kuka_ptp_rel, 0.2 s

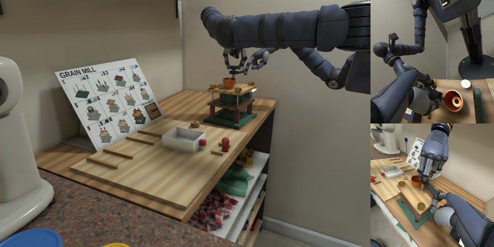R joints 41 17 -20 102 57 -96 8, 530 -70 1094, -22 26 -94, 77 64 0, 0, tips 32 78 95, 29 109 122, 5 40 64, -10 37 59, -22 37 54. L joints 87 18 -74 57 116 -99 -85, 568 66 1140, 0 0 -100, 63 78 0, 27, tips 16 -27 124, 23 -68 126, 6 -70 126, -10 -43 56, -22 -42 51. Torso joints 797. Camera -155 956 1308, 71 -61 -35, -65 -76 -1

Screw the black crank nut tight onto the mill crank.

R: PTP_REL {A1 0.02, A2 -0.06, A3 -0.09, A4 0.07, A5 -0.09, A6 -0.02, A7 0.10}
L: PTP_REL {A1 -0.27, A2 1.00, A3 0.30, A4 1.40, A5 -0.03, A6 1.23, A7 1.93}
L: GRIP(27.1)
L: SET_middle({middle_x 0.0, middle_y 1.1, middle_z 0.0})
